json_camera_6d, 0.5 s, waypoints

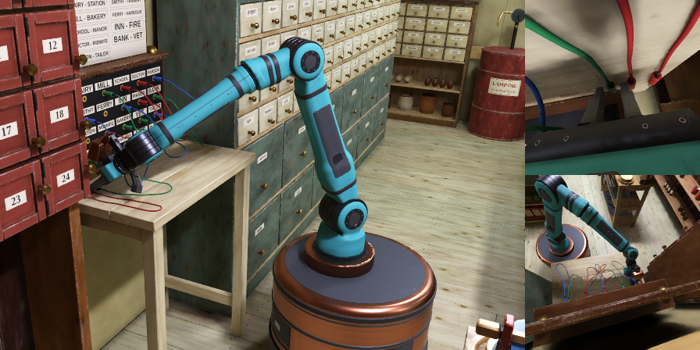R -501 30 1681, -74 47 48, -35 33 -88, 27. Camera 678, 4 -93 -36
{"arm": {"position": [-0.501, 0.030, 1.681], "rotation": [0.574, 0.816, 0.077, -0.353, 0.331, -0.875], "gripper": 0.027}}

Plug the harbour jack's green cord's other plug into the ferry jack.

{"arm": {"position": [-0.506, 0.032, 1.685], "rotation": [0.572, 0.816, 0.078, -0.353, 0.331, -0.875], "gripper": 0.000}}
